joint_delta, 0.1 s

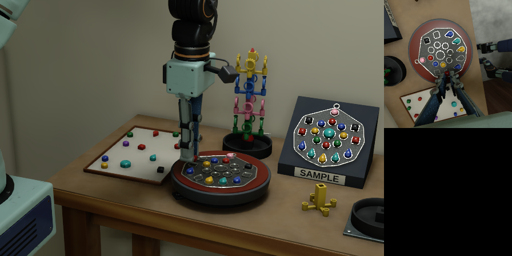R joints 28 36 10 105 -9 41 -100, 488 -163 75, 0 0 -100, -100 6 0, 12. Torso joints 411. Base. Camera -564 -524 575, 88 30 -38, 33 -94 2

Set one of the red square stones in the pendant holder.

R499505498500499496502497 B500500500
